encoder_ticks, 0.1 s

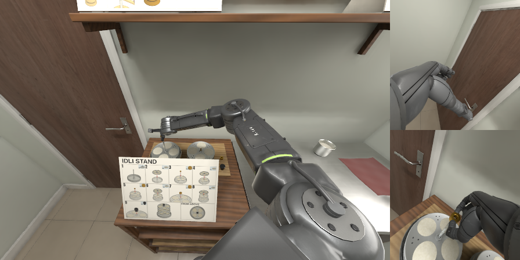R joints 87 37 -111 78 46 -46 99, 679 -210 1088, 17 21 -96, 89 -44 6, 8, tips 15 24 90, 15 52 92, 6 38 53, -8 35 48, -18 34 43. L joints 134 56 -94 131 58 -81 153, 497 148 1523, 73 -56 -39, -62 -78 -3, 81, tips 13 10 103, 18 -89 104, 3 -89 105, -11 -90 102, -24 -88 86. Torso joints 926. Base. Head -35 40. Camera 124 -49 1606, 62 -44 -65, -58 -82 0
3036,2464,786,2932,2575,1526,3176,8,15,24,90,15,52,92,6,38,53,-8,35,48,-18,34,43,3570,2684,975,3534,2712,1128,3785,81,13,10,103,18,-89,104,3,-89,105,-11,-90,102,-24,-88,86,926,0,0,2048,1647,2505

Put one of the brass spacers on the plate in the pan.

2994,2447,787,2896,2539,1551,3198,0,15,30,88,16,45,88,6,38,53,-8,34,48,-18,34,43,3570,2683,975,3534,2712,1128,3784,81,13,10,103,18,-89,104,3,-89,105,-11,-90,102,-24,-88,86,926,0,0,2048,1647,2505
